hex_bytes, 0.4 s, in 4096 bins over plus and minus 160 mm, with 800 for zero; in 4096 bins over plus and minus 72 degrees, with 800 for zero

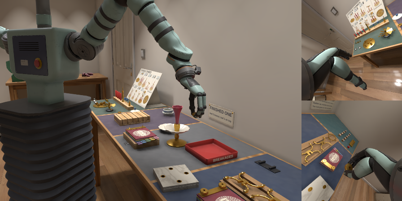R 145 217 750, 0 100 0, 38 0 -92, 18, tips 13 23 104, 17 54 105, 3 53 105. L -661 186 1692, 0 100 0, -49 0 -87, 81, tips 13 10 103, 18 -89 104, 3 -90 105. Base. Camera 1289, 0 23 97, 100 0 0

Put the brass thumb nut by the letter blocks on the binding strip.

805804803800800800F407F27D38107FF82280B80780F8038077FE7FB8008008000008008008008008008008008008009189DA802
